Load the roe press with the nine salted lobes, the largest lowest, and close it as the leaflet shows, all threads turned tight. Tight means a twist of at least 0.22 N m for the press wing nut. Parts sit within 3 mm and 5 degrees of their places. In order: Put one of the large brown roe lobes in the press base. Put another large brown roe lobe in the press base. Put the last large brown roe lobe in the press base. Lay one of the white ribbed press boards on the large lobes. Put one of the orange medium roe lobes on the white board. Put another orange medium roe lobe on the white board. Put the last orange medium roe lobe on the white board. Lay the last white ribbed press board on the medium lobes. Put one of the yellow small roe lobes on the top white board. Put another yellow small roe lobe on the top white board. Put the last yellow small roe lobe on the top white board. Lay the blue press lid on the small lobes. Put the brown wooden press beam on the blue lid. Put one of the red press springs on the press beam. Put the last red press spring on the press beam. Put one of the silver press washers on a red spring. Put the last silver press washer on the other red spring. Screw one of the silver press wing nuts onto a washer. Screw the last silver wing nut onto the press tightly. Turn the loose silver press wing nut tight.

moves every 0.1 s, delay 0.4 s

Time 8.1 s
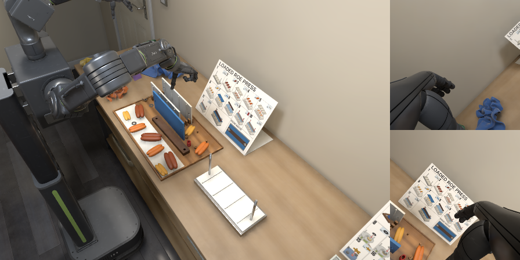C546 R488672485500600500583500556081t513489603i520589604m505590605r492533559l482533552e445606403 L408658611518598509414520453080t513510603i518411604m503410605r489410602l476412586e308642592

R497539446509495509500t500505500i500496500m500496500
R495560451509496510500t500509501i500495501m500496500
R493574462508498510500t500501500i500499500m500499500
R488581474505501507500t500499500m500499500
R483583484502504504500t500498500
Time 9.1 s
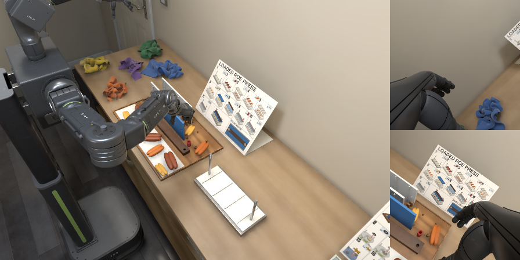C546 R485703462486598513582504558062t513502605i520577605m505576605r492533555l482533550e442641376 L409658611517598509414520453080t513510603i518411604m503410605r489410602l476412586e309642592

R472572511491515491500
R479564511493510493500
R487555507
R494547503e486529512
R497538500e490517507
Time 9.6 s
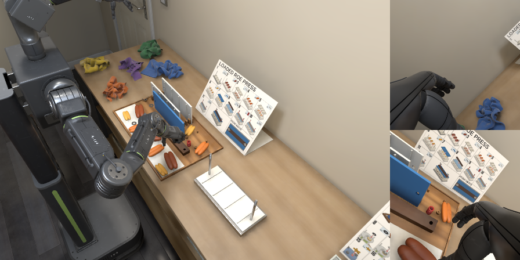C546 R475736463495600505591503542062t513502605i520577605m505576605r492533555l482533550e439679376 L409658611517598509414520454080t513510603i518411604m503410605r489410602l476412586e309642592

R499525498
R499512498
hold
hold
hold
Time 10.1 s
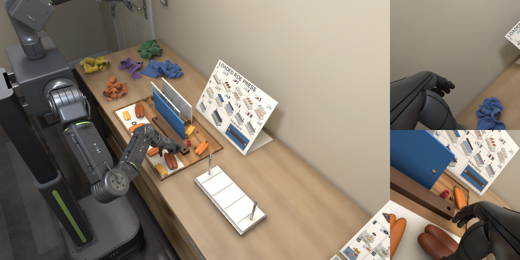C546 R471756465500600500593500536062t513502605i520577605m505576605r492533555l482533550e431700383 L408658611517598509414520453080t513510603i518411604m503410605r489410602l476412586e309642592

hold
hold
hold
R501499499
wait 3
R499507500
R499514500
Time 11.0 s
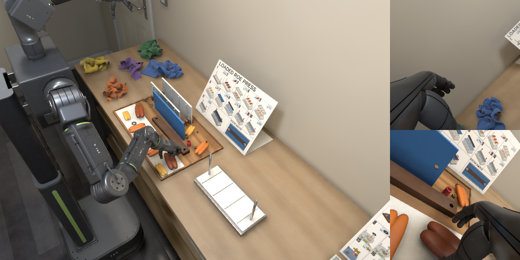C546 R471758465500600500593500536062t513502605i520577605m505576605r492533555l482533550e431701384 L408658611517598509414520453080t513510603i518411604m503410605r489410602l476412586e309642592

R499519500
R499519499
R499513499
hold
hold
hold
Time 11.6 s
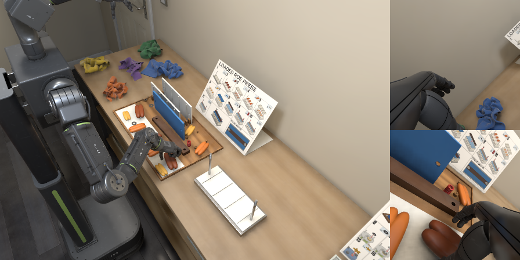C546 R471761465500600500593500536062t513502605i520577605m505576605r492533555l482533550e430703384 L408658611517598509414520453080t513510603i518411604m503410605r489410602l476412586e309642592

hold
Rt500504500i500494500m500494500
Rt500509500i500489500m500489500
Rt500510500i500488500m500489500
Rt500509500i500495500m500495500
Rt500499500i501500500m500499500
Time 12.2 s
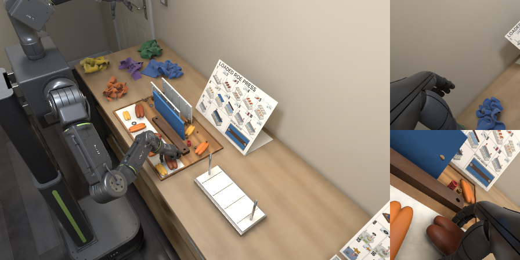C546 R471765465500600500593500536061t513502605i520577605m505576605r492533555l482533550e429704385 L408658611517598509414520453080t513510603i518411604m503410605r489410602l476412586e309642592

Rt500503499i500499500m500498499r500501499l500500499
Rt500506499i500497500m500496499r500500497l501500498
Rt500507499i499496499m500495499
Rt500508499i500495499m500495499r500500498l501501498
R500497500m500494499r500500498l501500498
R500490499i500496500m500495499r500500498l500500498
R500477499r500500498l500500498
R501461498
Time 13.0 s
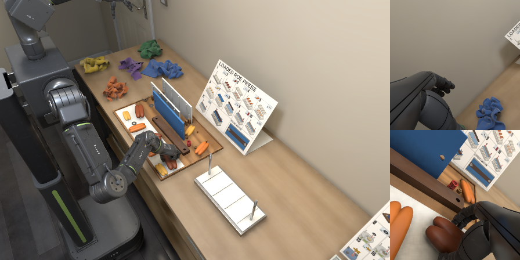C546 R471765465500600500593500536044t513510604i520566605m505566605r492533553l482533548e429704385 L408658611517598509414520453080t513510603i518411604m503410605r489410602l476412586e309642592

R505445496501499499500
R514434492502500499500r500501499l500501499
R525430486502502499500e525450483
R536432480503505499500
R547438474504507498500
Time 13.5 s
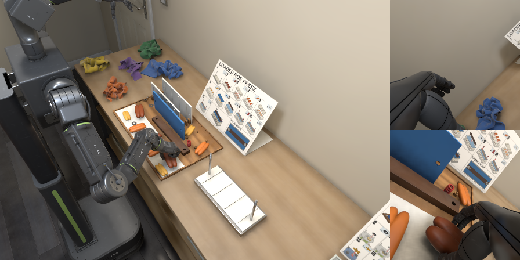C546 R471759465500600500593500536043t513509604i520565605m506565605r492533550l482533545e430702384 L408658611517598509414520453080t513510603i518411604m503410605r489410602l476412586e309642592

R554446469506510498500r500501499l500501499
R560454465506513498500
R564463461506518498500
R567472458506523499500
R567481455505529500500
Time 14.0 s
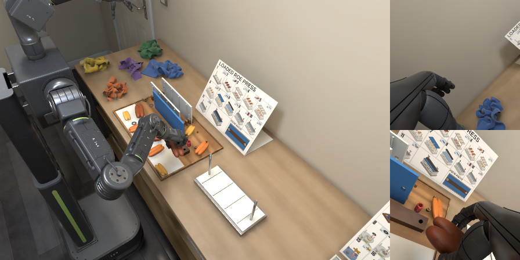C546 R482734460502600503595497532043t513509604i520565605m506565605r492534549l482534544e439683377 L408658611517598509414520453080t513510603i518411604m503410605r489410602l476412586e309642592

R565491453504534502500
R560502453502537503500
R552512456501539504500e515544528
R545522460499539505500e520533532
R538530464497540505500e524521534
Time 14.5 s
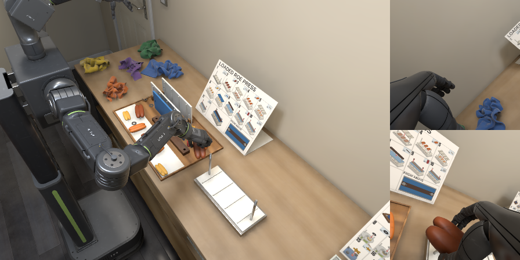C546 R507720445505599511600495507043t513510604i520565605m506565605r492535548l482535544e442666374 L408658611518598509414520453080t513510603i518411604m503410605r489410602l476412586e309642592

R532540466495539505500e525517537
R526551468493539504500e526516541
R518561472492535504500e521520543
R511567478493529503500t501508500e517525545
R505563486494520502500e511526541
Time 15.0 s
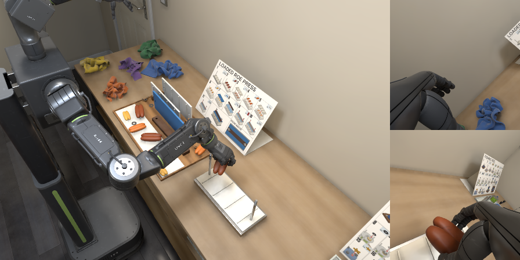C546 R529724427504599511590501457043t513510604i520565605m506565605r492535548l482535544e447680384 L409658611517598509414520453080t513510603i518411604m503410605r489410602l476412586e309642592

R501553493
R498537498497505500500
R498521500
hold
hold
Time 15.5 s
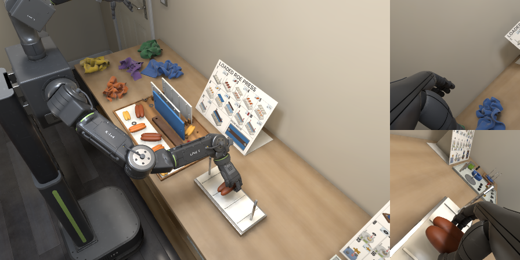C546 R537747416500600503562502421043t513509604i520565605m506565605r492535548l482535544e455688399 L409658611517598509414520453080t513510603i518411604m503410605r489410602l476412586e308642592

hold
hold
hold
hold
R498499500
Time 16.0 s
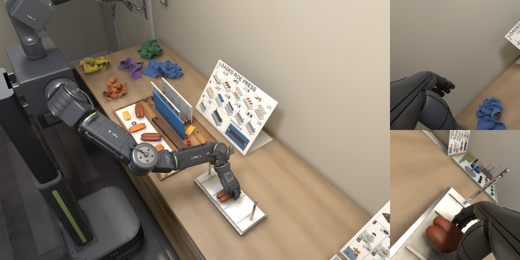C546 R537757415500600500558500419043t513509605i520565605m506565605r492535548l482535544e455692405 L408658611517598509414520453080t513510603i518411604m503410605r489410602l476412586e308642592

R498499501
hold
R498499500
hold
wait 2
R501502499500499500500
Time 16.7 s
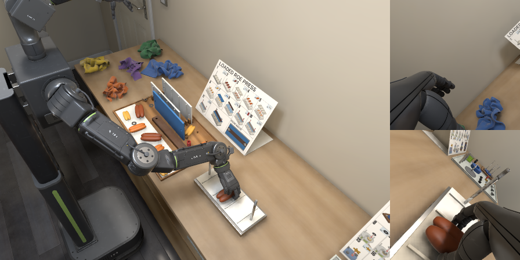C546 R537757416500600500558500419043t513509605i520565605m506565605r492535548l482535544e455692405 L409658611517598509414520453080t513510603i518411604m503410605r489410602l476412586e309642592

R502505499
R502505499500498500500
hold
hold
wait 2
Rt500504500i500498500m500498500
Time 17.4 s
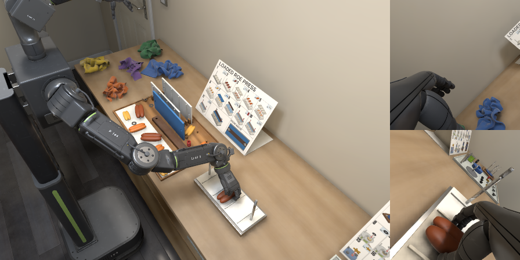C546 R538758415500600500559500419043t513509605i520565605m506565605r492535548l482535544e455693406 L409658611517598509414520453080t513510603i518411604m503410605r489410602l476412586e309642592

Rt501500500i500499500m500499500
Rt500499500i500501500m500501500
Rt500499500i500502500m500502500
Rt500498500i500503500m500503500
Rt500497500i500503500m500503500
Rt500493500i500509500m500509500r500500502l500500501
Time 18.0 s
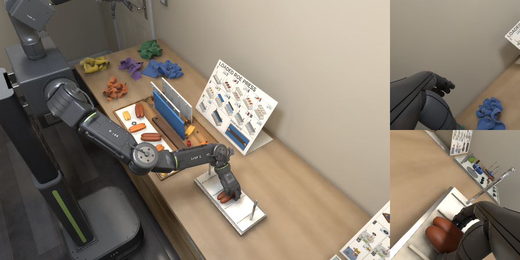C546 R538759415500600500560500420045t513508605i520565605m506566605r492535548l482535544e455693406 L409658611517598509414520453080t513510603i518411604m503410605r489410602l476412586e308642592

Rt499492500l500498504
R499499500t499491500i500506500r500499505
Rt499490499i500507500m500505500l500499502
Rt499489499i500502500m500505500r500499504l500500501
Rt498489498m499503500l501500501
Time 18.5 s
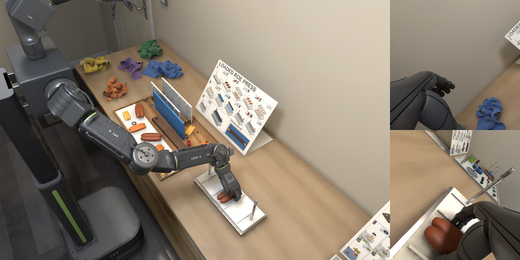C546 R538758415500600500560500420052t513507605i520571605m506572605r492535549l482535544e455693406 L408658611517598509414520453080t513510603i518411604m503410605r489410602l476412586e309642592

Rt498488498m499500500
R498499501m500499500l500500501
R498498501t498488498l500500502
R498497501t498487497
R498490501t499497499
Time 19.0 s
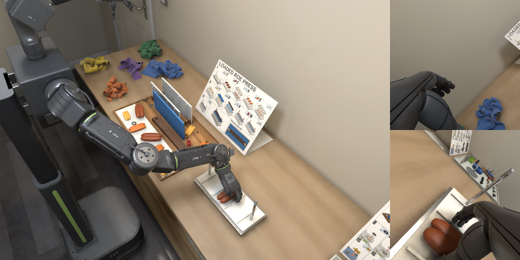C546 R538758415500600500559500420061t513504605i520577606m505578605r492534555l482533548e456693406 L409658611517598509414520454080t513510603i518411604m503410605r489410602l476412586e309642592

R499478500t501506501
R493465501500495498500t501508502
R482454503499484496500t501506501
R466452509498473493500
R451455515497465491500
R442463522496462490500
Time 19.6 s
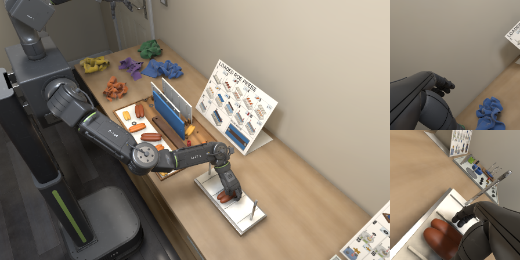C546 R538756416500600500560500420069t512496604i520577606m505577605r492534555l482533550e455692405 L408658611517598509414520453080t513510603i518411604m503410605r489410602l476412586e308642592

R438471527495461491500
R438479531494460492500
R440484534493460494500
R442488535492460495500
R444490536491460497500
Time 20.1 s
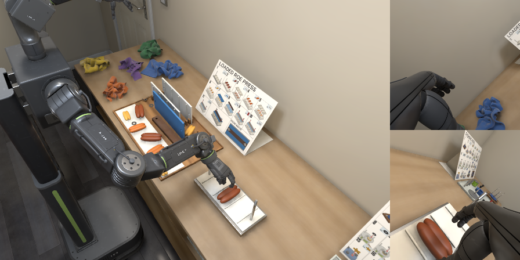C546 R526739419511599498582490443063t513502605i520577606m505577605r492534555l482533550e447678383 L408658611517598509414520453080t513510603i518411604m503410605r489410602l476412586e308642592

R445493537491460498500
R447495538491460499500
R448498540490460500500
R450499543490460501500
R450502546490460502500
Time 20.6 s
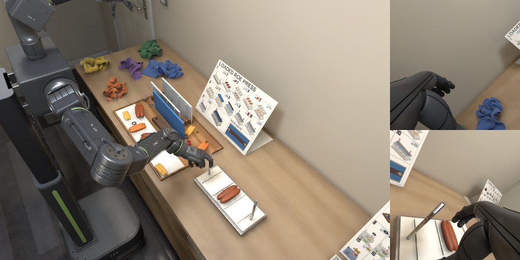C546 R504732432523597496597477495063t513502605i520577606m505577605r492534555l482533550e442658374 L409658611517598509414520453080t513510603i518411604m503410605r489410602l476412586e309642592

R451504549491459503500
R451507552492459505500
R452509555493460507500
R452513560494461509500e509557518
R453517564495461510500e512565529
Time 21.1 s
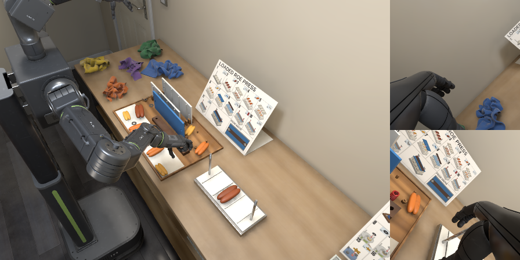C546 R484731448526597496585480549063t513502605i520577606m505577605r492534555l482533550e442655373 L408658611517598509414520453080t513510603i518411604m503410605r489410602l476412586e309642592

R454522568496462511500
R457527569498464512500
R461534567499468512500
R466542563500471512500
R473545551501477510500
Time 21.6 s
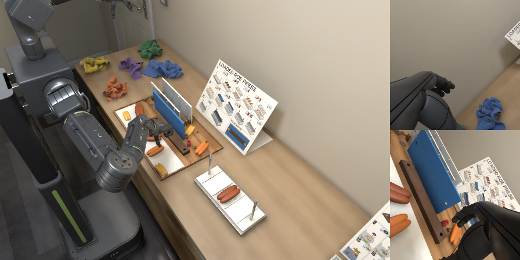C546 R465735470518598497549493587063t513502605i520577606m505577605r492534555l482533550e444674378 L408658611517598509414520453080t513510603i518411604m503410605r489410602l476412586e309642592

R482544535
R490535519501493504500
R495522508
hold
hold
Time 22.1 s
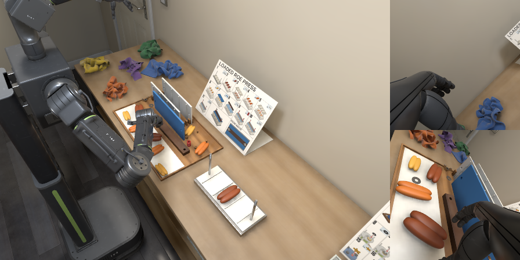C546 R450749495503600499509501600063t513502605i520577606m505577605r492534555l482533550e448697398 L408658611517598509414520453080t513510603i518411604m503410605r489410602l476412586e309642592

hold
R499500499
hold
hold
hold
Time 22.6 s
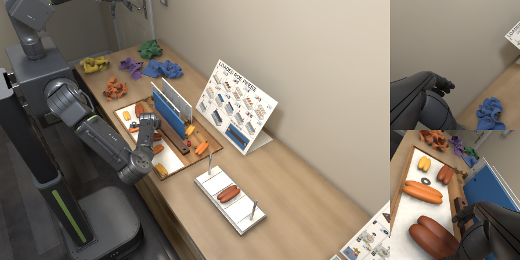C546 R448758500500600500502500600063t513502605i520577606m505577605r492534555l482533550e448702403 L408658611518598509414520453080t513510603i518411604m503410605r489410602l476412586e309642592

R500500498
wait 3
R500506498
R499513498501499500500
R499517498
R499517498
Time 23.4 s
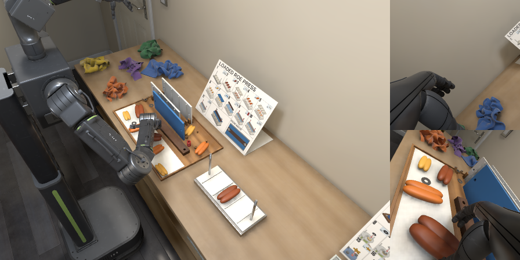C546 R448759500500600500503500600063t513502605i520577606m505577605r492534555l482533550e447702403 L408658611517598509414520453080t513510603i518411604m503410605r489410602l476412586e309642592

R499512498
hold
R500502499500500499500
hold
hold
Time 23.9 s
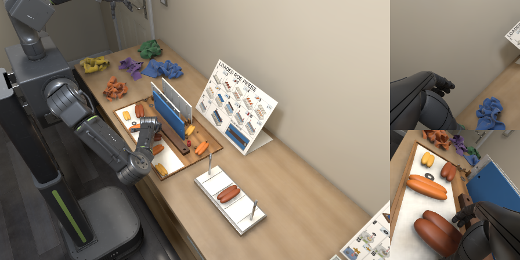C546 R448764500500600501502499600063t513502605i520577606m505577605r492534555l482533550e446703403 L408658611517598509414520453080t513510603i518411604m503410605r489410602l476412586e309642592

hold
Rt500505500i500495500m500494500
Rt500511500i500490500m500489500
Rt500511500i500489500m500488500
Rt500502500i500499500m500499500
Rt500506499i499499499m500498499r500500498l500500498
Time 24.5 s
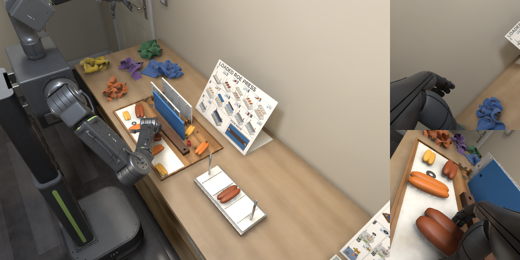C546 R448765500500600500502500600063t513502605i520577606m505577605r492534555l482533550e446704404 L408658611517598509414520453080t513510603i518411604m503410605r489410602l476412586e309642592

Rt500507499
R499499499t500507499i500496499m500496499r500500497l501500498
R499497499t500507499i500495500m500495499l501500498
R500489499500501500500r500500498
R502477497500503500500m500495500r500500498l500500498
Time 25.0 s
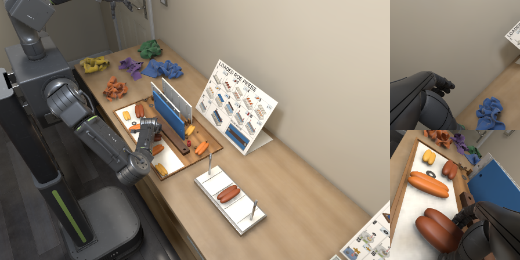C546 R448765500500600500502500600046t513510605i520569605m505568605r492534555l482533550e446704404 L408658611517598509414520453080t513510603i518411604m503410605r489410602l476412586e309642592

R508463491500508500500r500500498l500500498
R518450480500515501500
R529443469501522501500
R537443459501526501500t501508500r499501499l500501499
R543447453501528501500
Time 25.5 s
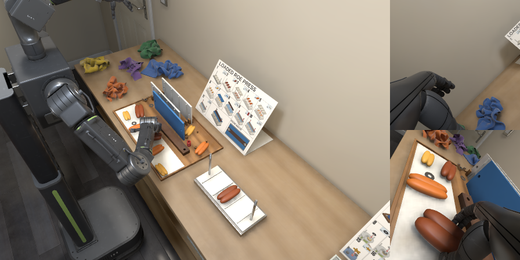C546 R448762500500600500503500600043t513511604i520567605m505567605r492534551l483533546e446703403 L408658611517598509414520453080t513510603i518411604m503410605r489410602l476412586e309642592

R547452449500530501500
R550457447500533501500
R552461445500535501500t500508499r500501499
R552465444500537501500
R553469443500539501500
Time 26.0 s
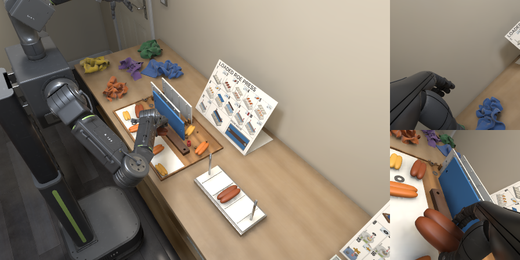C546 R459742488500600501530499595043t513511604i520567605m506567605r492534549l482534544e448690391 L408658611518598509414520453080t513510603i518411604m503410605r489410602l476412586e309642592

R553474443500540500500
R552478444500540500500
R551482444499540500500
R551486445499540500500
R551490445499541500500
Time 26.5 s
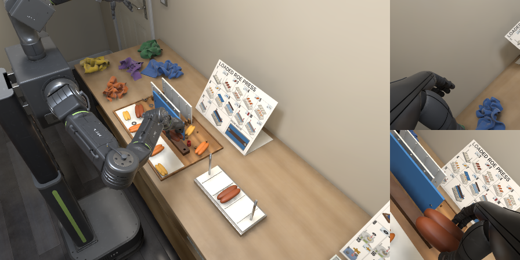C546 R480726467498600502571500571043t513511605i520567605m506567605r492535548l482534544e445668377 L408658611517598509414520453080t513510603i518411604m503410605r489410602l476412586e309642592

R551494444499541500500
R550498444499541500500
R550503443498541500500
R551508442498541500500
R552515442498541500500
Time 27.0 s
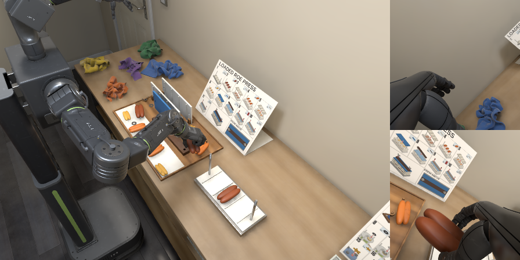C546 R500720445499600503597501523043t513511604i520567605m506567605r492535548l482534544e442656374 L408658611517598509414520453080t513510603i518411604m503410605r489410602l476412586e309642592

R552523442499539500500e516543523
R551531443498538500500e519545531
R546542447498535500500
R542552452498533499500
R533561461498528499500
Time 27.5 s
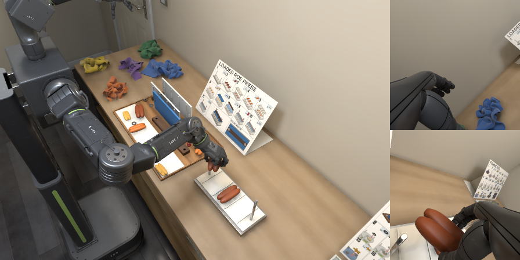C546 R521721423499600502595501468043t513511604i520567605m506567605r492535548l482534544e445664377 L408658611517598509414520453080t513510603i518411604m503410605r489410602l476412586e309642592

R524567472498523499500
R514564483498516500500
R505554492
R500537497498503499500
R498521500
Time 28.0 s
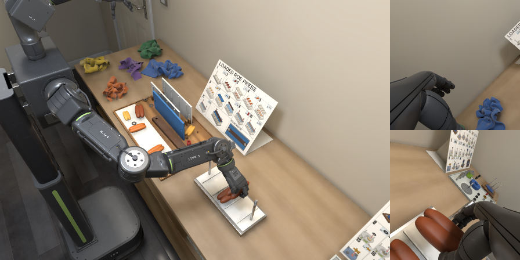C546 R541737402500600502569502428043t513511604i520567605m506567605r492535548l482534544e453681391 L409658611517598509414520453080t513510603i518411604m503410605r489410602l476412586e309642592

hold
hold
hold
hold
hold
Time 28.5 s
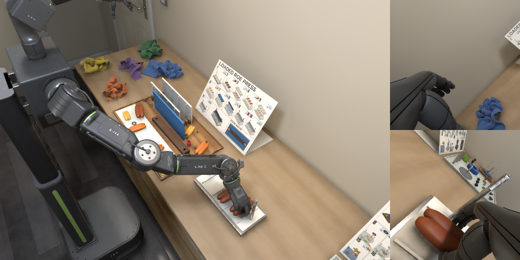C546 R545756397500600501558501419043t513511604i520567605m506567605r492535548l482534544e458690407 L409658611517598509414520453080t513510603i518411604m503410605r489410602l476412586e308642592

hold
hold
R498499501
hold
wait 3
R499502500
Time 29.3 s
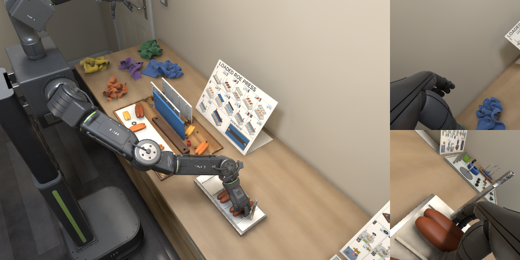C546 R545757398500600500559500419043t513511604i520567605m506567605r492535548l482534544e458690408 L409658611517598509414520453080t513510603i518411604m503410605r489410602l476412586e308642592

R499504500500499500500
R499504500
hold
hold
hold
Rt500506500i500498500m500497499
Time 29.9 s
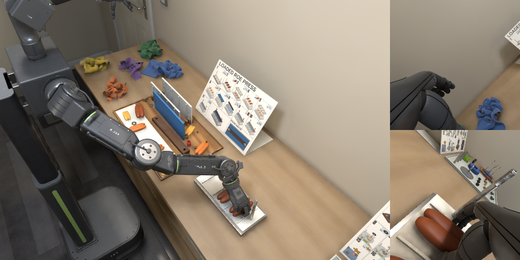C546 R545758398500600500559500419043t513511604i520567605m506567605r492535548l482534544e458691408 L409658611517598509414520453080t513510603i518411604m503410605r489410602l476412586e308642592

Rt500502500i500499500m500499500
Rt500499500i500501500m500501500
Rt500499500i500501500m500501500
Rt500498500i500502500m500502500
Rt500498500i500503500m500503500
Rt500496500i500504500m500504500
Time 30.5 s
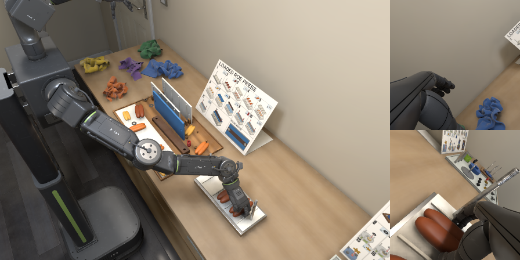C546 R545759398500600500559500420044t513511605i520568605m506567606r492535548l482534544e458691409 L409658611517598509414520453080t513510603i518411604m503410605r489410602l476412586e308642592

Rt500497500r500500501l500500501
Rt500496500i500501500
hold
Rt500496500i500501500m500502500
Rt500495500
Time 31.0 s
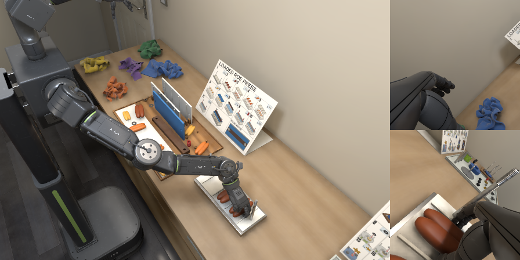C546 R545759398500600500559500420051t513508605i520572605m506572606r492535548l482534544e458691409 L409658611517598509414520453080t513510603i518411604m503410605r489410602l476412586e308642592

R498498500t500495499
R499497500t500494499i500502500
R498495500i500501500
R498485500
R495474502500499500500t500501500m500499500r500500502l501499502
R482466511502494499500t500503501
R466465522503487498500l500499503e473477438
R450469534505479496500r500500502l500499502
R439476544505474496500
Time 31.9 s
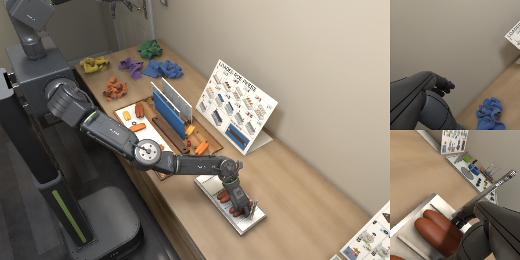C546 R545757398500600500559500420058t513503604i520573605m506574605r492535549l482534545e458690407 L409658611517598509414520453080t513510603i518411604m503410605r489410602l476412586e309642592

R433482551506470496500r500500502l500500502
R432486555505468497500r500500502
R433489557505466497500
R434491558504465497500
R435493559504464496500r500499501
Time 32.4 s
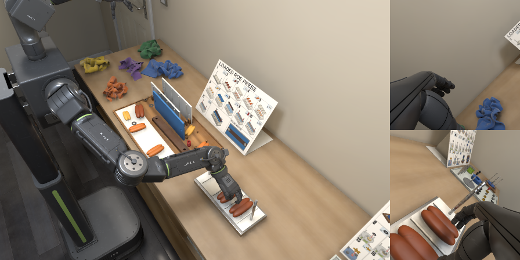C546 R533745406505600503573499431054t513506605i520573605m506573605r492535553l482532548e448681386 L408658611517598509414520453080t513510603i518411604m503410605r489410602l476412586e308642592

R436494559503463495500
R437494561502462494500
R439495561501461494500
R441495563500461494500
R443496563499460494500
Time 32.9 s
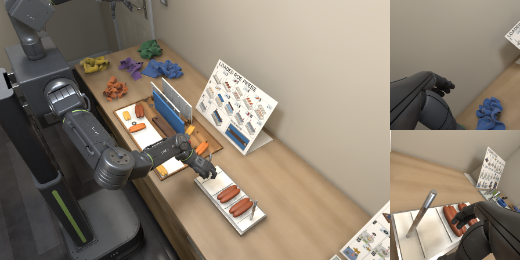C546 R508740429508599511595495470054t513506605i520573605m506573605r492535555l482533550e443664375 L409658611517598509414520453080t513510603i518411604m503410605r489410602l476412586e309642592

R444497564498460494500
R446497565498460494500
R447498566497460494500
R448498567497460494500e506550526
R449499569496461494500e510551534
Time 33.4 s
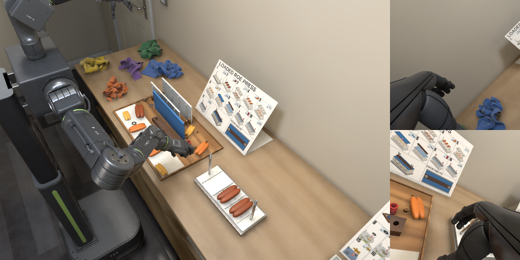C546 R484738453510598515597487521054t513506605i520573605m506573605r492534555l482533550e442666374 L408658611517598509414520453080t513510603i518411604m503410605r489410602l476412586e309642592

R450500570496461495500
R451501571495462496500
R452501572495463497500
R453503573494465497500
R454504573494466498500
